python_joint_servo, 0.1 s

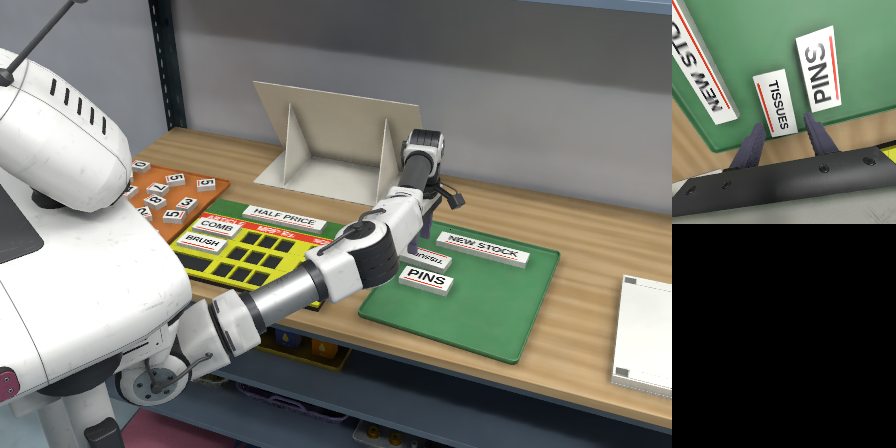R joints 18 103 -98 56 -74 90 105, 894 116 940, 0 1 -100, -93 -38 -1, 54. Torso joints 592. Base. Camera -7 -773 1801, 51 67 -55, 79 -61 -1
arm.servo_j([0.313, 1.802, -1.714, 0.975, -1.297, 1.577, 1.832])
arm.gripper.move(0.054)
torso.move(0.592)
base.move(0.000, 0.000, 0.000)

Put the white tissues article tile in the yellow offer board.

arm.servo_j([0.301, 1.789, -1.723, 0.925, -1.305, 1.574, 1.798])
